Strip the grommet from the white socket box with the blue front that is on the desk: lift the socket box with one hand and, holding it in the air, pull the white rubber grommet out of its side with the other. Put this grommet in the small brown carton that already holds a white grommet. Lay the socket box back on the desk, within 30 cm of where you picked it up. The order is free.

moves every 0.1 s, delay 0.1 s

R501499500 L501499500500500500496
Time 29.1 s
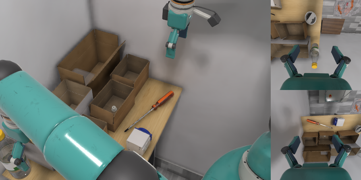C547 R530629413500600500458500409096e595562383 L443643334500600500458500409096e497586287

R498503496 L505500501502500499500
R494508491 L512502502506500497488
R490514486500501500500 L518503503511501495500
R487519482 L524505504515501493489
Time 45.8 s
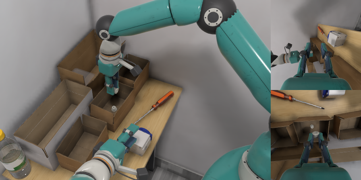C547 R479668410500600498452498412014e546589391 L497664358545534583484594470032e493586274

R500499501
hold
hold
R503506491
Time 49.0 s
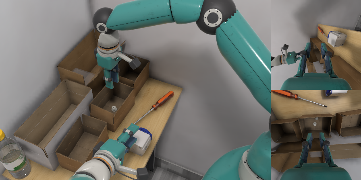C547 R480663411500600500452500412023e547587391 L497664358545534583484594470032e493586274

R501498500
hold
hold
hold
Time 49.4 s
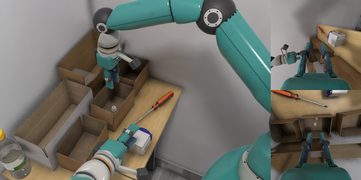C547 R480663411500600500452500412023e547587391 L497664358545534583484594470032e493586274

hold
hold
hold
hold
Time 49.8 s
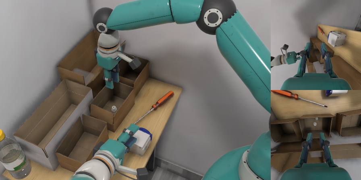C547 R480663411500600500452500412023e547587391 L497664358545534583484594470032e493586274

done
